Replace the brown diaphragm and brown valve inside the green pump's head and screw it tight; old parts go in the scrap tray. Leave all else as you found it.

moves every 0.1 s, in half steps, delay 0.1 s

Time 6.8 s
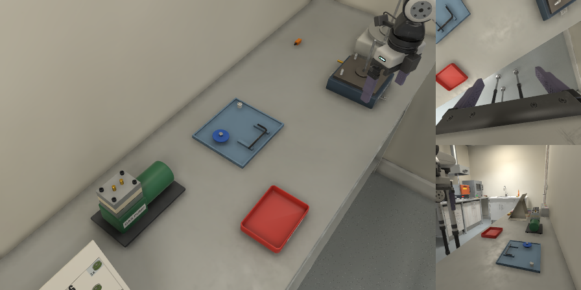C548 R601658438500600501583500555110e684613403

hold
B502499505
B506498517
B513495533
B520493549
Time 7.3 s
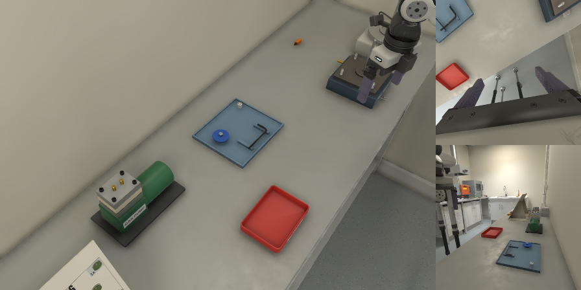C548 R597658438499600501582500558110e682613404

B525492561
B528491569
B528491572
B527491569
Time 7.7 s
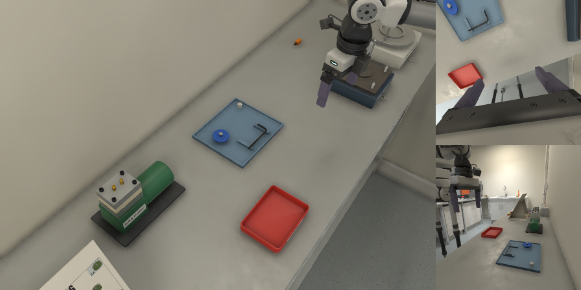C548 R569658435499600501571500571110e660613415

B525492562
B520493550
B514495536
B507498519
